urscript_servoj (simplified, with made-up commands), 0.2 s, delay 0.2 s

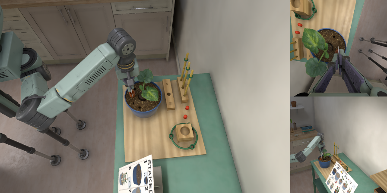R joints 77 112 -69 90 -66 109 113, 656 -216 240, 0 1 -100, -100 1 0, 0. Torso joints 588. Base. Camera 637 -648 881, 9 49 -87, 97 -25 -4
servoj([1.3391, 1.9522, -1.1988, 1.5770, -1.1528, 1.9100, 1.9678])
rq_move(254)
set_torso([0.588])
set_base([0.000, 0.000, 0.0000])

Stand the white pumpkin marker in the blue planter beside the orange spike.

servoj([1.3663, 1.9164, -1.2242, 1.6101, -1.1852, 1.8787, 1.9413])
rq_move(255)
